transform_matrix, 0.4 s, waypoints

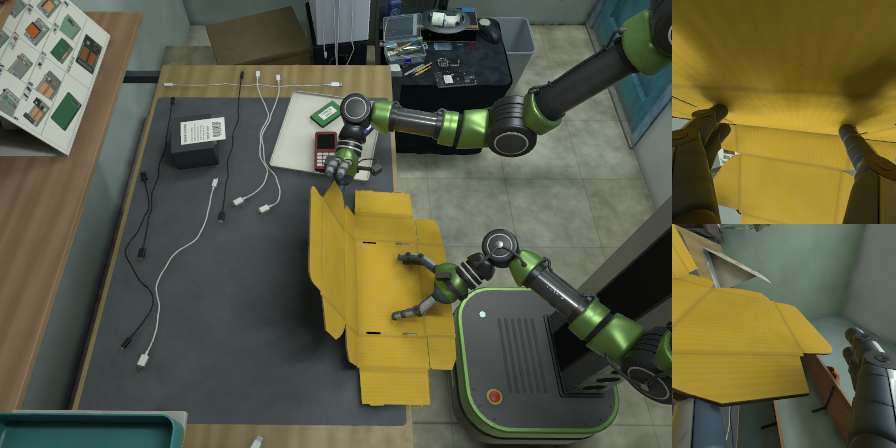R 643 -111 995, 21 95 24, -6 -23 97, 126, tips 0 -75 145, 12 74 147, -12 74 147. L 488 10 821, 82 -17 -55, 18 98 -4, 122, tips 0 71 145, 12 -68 146, -12 -68 147. Base. Camera 623 476 1890, 1 -51 -86, -100 -1 -1
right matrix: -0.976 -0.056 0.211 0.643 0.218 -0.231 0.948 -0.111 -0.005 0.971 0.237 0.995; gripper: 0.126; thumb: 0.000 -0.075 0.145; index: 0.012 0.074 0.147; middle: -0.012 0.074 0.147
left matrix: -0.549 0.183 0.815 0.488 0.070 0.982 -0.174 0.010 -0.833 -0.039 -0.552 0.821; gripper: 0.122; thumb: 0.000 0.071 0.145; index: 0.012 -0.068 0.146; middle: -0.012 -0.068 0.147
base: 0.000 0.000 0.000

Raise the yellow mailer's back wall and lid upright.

right matrix: -0.997 -0.016 0.072 0.551 0.074 -0.144 0.987 -0.105 -0.006 0.989 0.145 0.999; thumb: 0.000 -0.073 0.146
left matrix: -0.574 0.195 0.795 0.488 0.054 0.978 -0.201 0.012 -0.817 -0.072 -0.572 0.805; gripper: 0.106; thumb: 0.000 0.061 0.148; index: 0.012 -0.066 0.147; middle: -0.012 -0.067 0.147
